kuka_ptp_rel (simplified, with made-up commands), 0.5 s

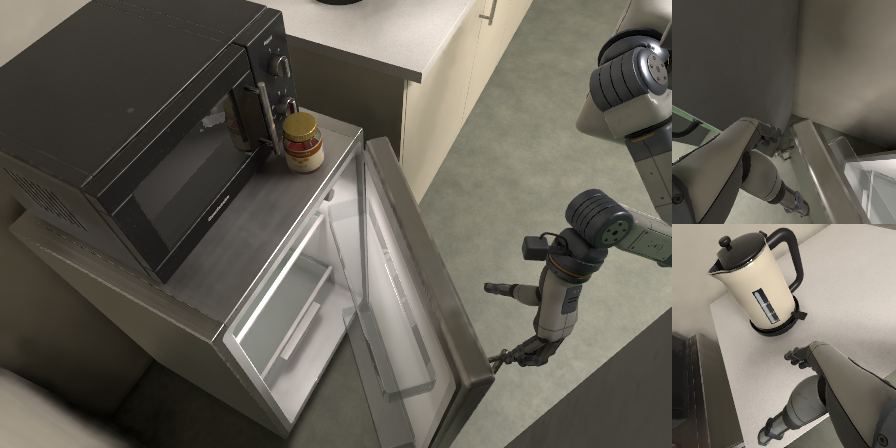R joints 78 45 -52 114 65 -90 126, 499 -85 1037, 28 73 -62, 68 -61 -41, 96, tips 15 -12 123, 21 106 124, 4 106 125, -13 107 122, -28 104 102. L joints -52 23 91 129 50 -104 103, 91 539 884, 55 5 -83, 62 -69 37, 95, tips 15 8 124, 21 -102 126, 4 -102 125, -12 -102 122, -28 -101 104. Torso joints 487. Camera 130 900 1608, 32 -46 -83, -87 -48 -7

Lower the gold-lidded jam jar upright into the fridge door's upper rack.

L: PTP_REL {A1 6.60, A2 -2.75, A3 7.29, A4 -2.13, A5 19.25, A6 15.02, A7 -34.17}
L: GRIP(94.8)
